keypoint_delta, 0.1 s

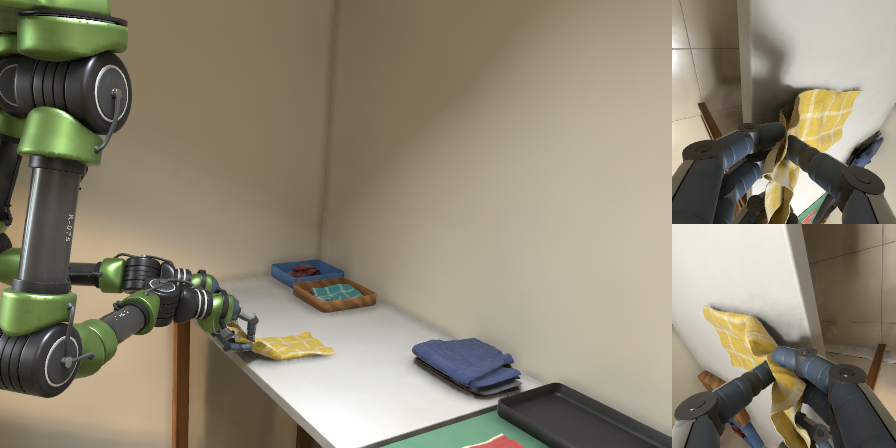R -164 528 1240, 46 75 47, -74 62 -26, 0, tips 0 -12 144, 12 0 145, -12 1 146. L -208 527 1318, 64 76 10, 65 -61 45, 0, tips 0 5 143, 12 -7 143, -12 -4 146. Base. Camera 1376, 1 20 98, 100 -6 0

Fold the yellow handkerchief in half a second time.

R523479509478521491475516490t500520490i500485492m500485492 L521480511478521489475516488t500481490i500510495m500520489 B500500500
